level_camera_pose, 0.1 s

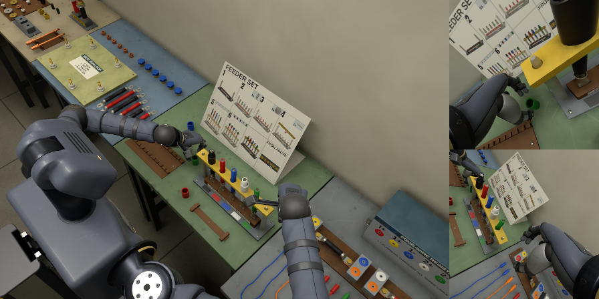R 164 955 506, 0 100 0, 19 0 98, 50, tips 15 14 124, 24 79 125, 7 79 125, -10 40 66, -21 39 59. L -114 1169 854, 0 100 0, -72 0 -69, 40, tips 15 -19 125, 24 -75 126, 7 -74 126, -10 -40 66, -22 -39 59. Base. Camera 2027, 0 80 60, 100 0 0
R541739377500600500519500598050t500500500i500500500m500500500r500500500l500500500 L472792463500600500428500431040t500500500i500500500m500500500r500500500l500500500 B500500500

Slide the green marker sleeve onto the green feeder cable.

Rl500500499 L472796464500600500428500431041t499500500
